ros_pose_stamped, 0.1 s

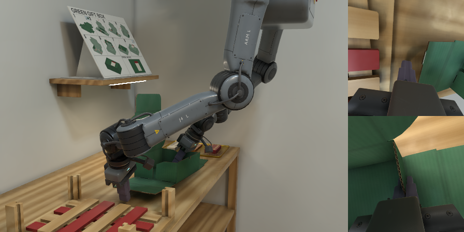R 398 -122 821, 50 9 -86, 1 -99 -10, 6. L 384 303 831, 9 -34 -94, -1 -94 34, 0. Base. Camera -161 1187 1241, 40 -90 -16, -92 -40 1
right_pose: {position: {x: 0.3981, y: -0.1224, z: 0.8208}, orientation: {x: -0.964, y: 0.010, z: -0.259, w: 0.051}}
right_gripper: {position: 0.0064}
left_pose: {position: {x: 0.3837, y: 0.3034, z: 0.8310}, orientation: {x: 0.984, y: 0.002, z: 0.044, w: 0.172}}
left_gripper: {position: 0.0000}
base: {forward: 0.0000, left: 0.0000, turn_left: 0.000}

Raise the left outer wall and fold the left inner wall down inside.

right_pose: {position: {x: 0.3973, y: -0.1230, z: 0.8214}, orientation: {x: -0.964, y: 0.013, z: -0.259, w: 0.061}}
right_gripper: {position: 0.0000}
left_pose: {position: {x: 0.3810, y: 0.2937, z: 0.8300}, orientation: {x: 0.984, y: 0.003, z: 0.045, w: 0.173}}
base: {forward: 0.0001, left: 0.0000, turn_left: 0.000}
